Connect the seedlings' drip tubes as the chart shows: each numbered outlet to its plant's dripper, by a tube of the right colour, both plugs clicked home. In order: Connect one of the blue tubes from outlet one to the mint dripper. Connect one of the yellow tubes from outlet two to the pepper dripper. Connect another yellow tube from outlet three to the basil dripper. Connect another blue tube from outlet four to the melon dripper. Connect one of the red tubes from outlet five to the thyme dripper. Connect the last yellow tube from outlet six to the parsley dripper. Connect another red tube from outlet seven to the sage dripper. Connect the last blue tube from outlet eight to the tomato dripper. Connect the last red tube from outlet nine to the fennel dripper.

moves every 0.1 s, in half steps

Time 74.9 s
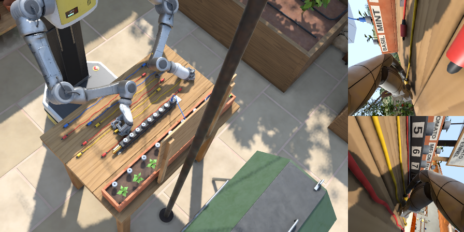C561 R478927451439557444568500426011t517531622i518570623m507547580r489544572e414867468 L574927552551557564422501562010t517468623i518430624m507453580r489456571e533867618

Rt501504500i501495500 Lt501494500i501505500
hold
Rt501505500i501495500 Lt501494500i501506500
Rt501505500i501494499 Lt501494500i500506500
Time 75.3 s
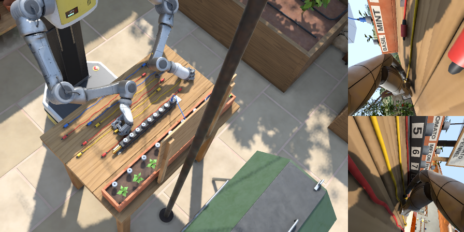C561 R478927451440557444568499426006t517535622i518569624m507547580r489544572e414867468 L574927552551557564422501562003t517462623i518434624m507453580r489456571e533867618

Rt501505500i501494499 Lt501494500i500506500
Rt501505500i501494499 Lt500498499i500502499
Rt501505500i501494500 Lt501488495i502511494m500499499r500500499
Rt501505500i501494500 Lt503478489i505521487m500500497r500500497
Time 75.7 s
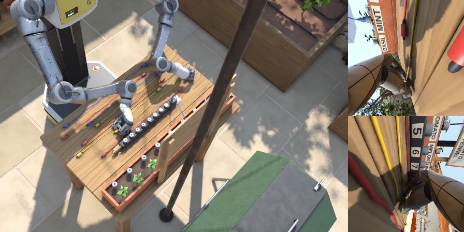C561 R478927451440557444568500426001t518538623i518566625m507547580r489544572e414867468 L574927552551557564422501562000t518461622i519436624m507453579r489456570e533867618

Rt500502499i500498499 Lt503471485i506527482m500500496r500500497
Rt501513495i502487493m500500498r500500498 Lt503472486r500500497
Rt503523489i505477486m500500496r500500497 Lt503472486i505525484m500500497r500500497
Rt504530485i507471482r500500497 Lt503472486m500500497r500500497
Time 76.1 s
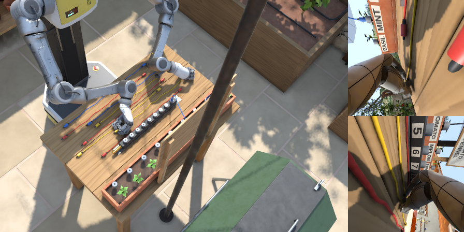C561 R478927451440557444568500426000t518540622i519563623m507547577r489544569e414867468 L574927552551557564422501562000t518460622i519437623m507453575r489456566e533867618

Rt504530485i506473483m500500497r500500497 Lt503472486i505525484m500500497r500500497
Rt504530485m500500497r500500497 Lt503472486m500500497r500499497
Rt504530485m500500497r500500497 Lt503472486m500500497r500499497
Rt504529485m500500497r500501497 Lt503472486m500500497
